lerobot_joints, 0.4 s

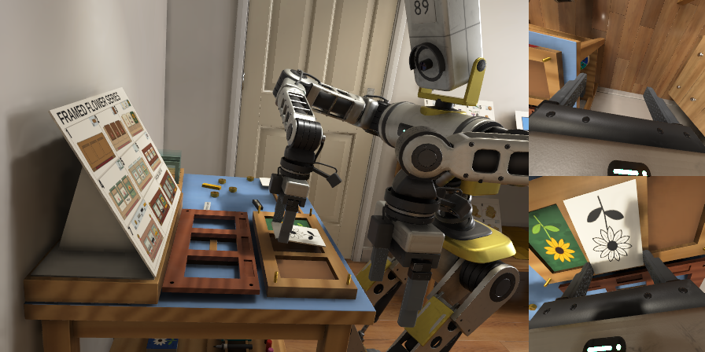R joints 104 5 -108 87 -81 75 -87, 447 30 59, 12 -3 -99, 25 97 0, 84. L joints 122 68 -121 104 -79 86 -162, 416 355 102, 0 0 -100, 25 97 0, 98. Torso joints 286. Base. Camera 783 739 403, -36 -89 -28, -93 34 10
{"right_j1.pos": 104.4, "right_j2.pos": 5.2, "right_j3.pos": -108.4, "right_j4.pos": 86.6, "right_j5.pos": -81.4, "right_j6.pos": 74.7, "right_j7.pos": -86.9, "right_grip.pos": 76, "left_j1.pos": 121.7, "left_j2.pos": 68.4, "left_j3.pos": -121.2, "left_j4.pos": 104.2, "left_j5.pos": -79.4, "left_j6.pos": 85.9, "left_j7.pos": -162.3, "left_grip.pos": 89, "t1.pos": 286.5, "forward.pos": 0.0, "left.pos": 0.0, "turn_left.pos": 0.0}

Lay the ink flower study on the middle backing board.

{"right_j1.pos": 103.8, "right_j2.pos": 4.6, "right_j3.pos": -109.0, "right_j4.pos": 86.0, "right_j5.pos": -81.8, "right_j6.pos": 74.7, "right_j7.pos": -86.9, "right_grip.pos": 71, "left_j1.pos": 121.7, "left_j2.pos": 68.4, "left_j3.pos": -121.2, "left_j4.pos": 104.2, "left_j5.pos": -79.4, "left_j6.pos": 85.9, "left_j7.pos": -162.3, "left_grip.pos": 89, "t1.pos": 286.5, "forward.pos": 0.1, "left.pos": -0.1, "turn_left.pos": 0.0}
